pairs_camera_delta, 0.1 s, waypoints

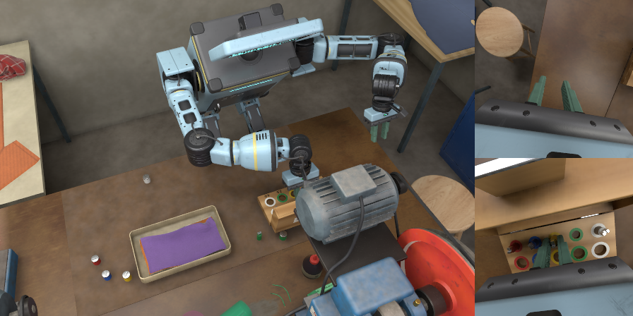R 215 136 1399, 11 79 61, -93 30 -21, 15. L 509 -77 1493, 11 79 60, -93 30 -22, 32. Base. Camera 1239, -1 -62 -78

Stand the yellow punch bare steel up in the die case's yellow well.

R: position x=-1 y=+2 z=+3 rotation rx=-0.3 ry=-0.1 rz=-0.1 grip=-15 | base forward=+0 left=+0 turn_left=+0.0
